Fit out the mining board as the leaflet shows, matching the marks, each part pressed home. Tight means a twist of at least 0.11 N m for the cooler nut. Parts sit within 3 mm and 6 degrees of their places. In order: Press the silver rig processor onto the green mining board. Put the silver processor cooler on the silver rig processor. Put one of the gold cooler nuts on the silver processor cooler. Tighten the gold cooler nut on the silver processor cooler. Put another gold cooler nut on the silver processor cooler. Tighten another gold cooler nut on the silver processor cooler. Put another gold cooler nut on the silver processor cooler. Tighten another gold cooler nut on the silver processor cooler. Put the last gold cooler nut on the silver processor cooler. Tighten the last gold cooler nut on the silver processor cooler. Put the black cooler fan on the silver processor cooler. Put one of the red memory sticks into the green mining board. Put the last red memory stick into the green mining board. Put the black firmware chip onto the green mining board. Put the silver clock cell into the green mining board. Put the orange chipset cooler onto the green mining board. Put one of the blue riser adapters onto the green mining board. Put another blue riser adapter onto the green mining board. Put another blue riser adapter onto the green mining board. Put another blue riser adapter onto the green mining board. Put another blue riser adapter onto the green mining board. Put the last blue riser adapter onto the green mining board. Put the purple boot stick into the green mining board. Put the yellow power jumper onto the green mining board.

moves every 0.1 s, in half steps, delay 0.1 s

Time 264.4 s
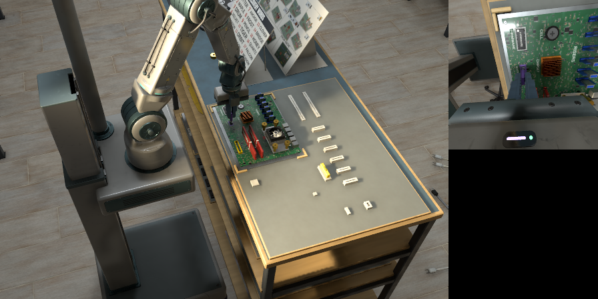C548 R506796555500600499596500529007e482660522

R500518500
R500520500
R500522500
R500520500
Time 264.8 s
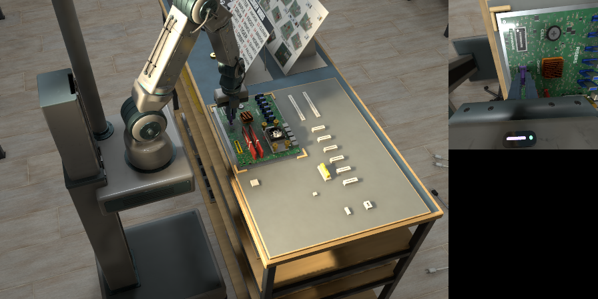C548 R506799555501600500596500529007e483661524

R500522500500500500500
R500516500
R500510500
R500504500
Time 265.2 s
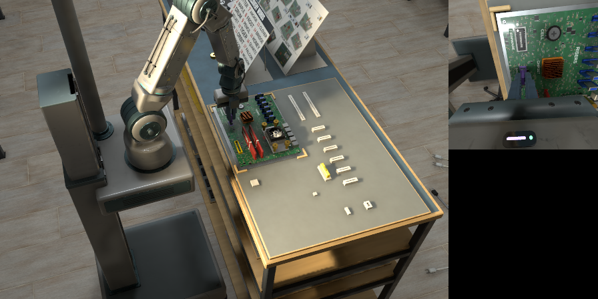C548 R506799555501600500596499529007e483661523

R500498500
R500496500
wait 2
R500500500
hold
